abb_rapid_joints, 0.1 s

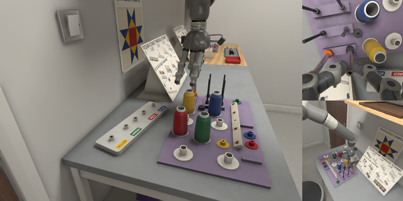R joints 39 43 19 90 -31 58 -109, 608 -250 156, 0 2 -100, 20 98 3, 3, tips 0 -19 175, 30 109 170, 0 7 177, -30 109 170. Torso joints 832. Base. Camera 511 503 404, 33 -83 -44, -94 -35 -4
MoveAbsJ [38.6,42.6,19.0,90.4,-30.5,58.4,-108.7], vmax, fine, tool0;
g_MoveTo 3.3;
Set_thumb [0.0,-19.4,175.2];
Set_index [30.3,108.7,169.8];
Set_middle [0.0,7.2,177.1];
Set_ring [-30.3,108.7,169.8];
Set_torso [832.4];
Set_base [0.0,0.0,0.0];

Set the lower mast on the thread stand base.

MoveAbsJ [38.8,41.5,19.2,90.4,-30.5,59.7,-109.3], vmax, fine, tool0;
g_MoveTo 0.0;
Set_thumb [0.0,-7.1,170.4];
Set_index [30.3,107.7,170.8];
Set_middle [0.0,-11.8,168.1];
Set_ring [-30.3,107.7,170.8];
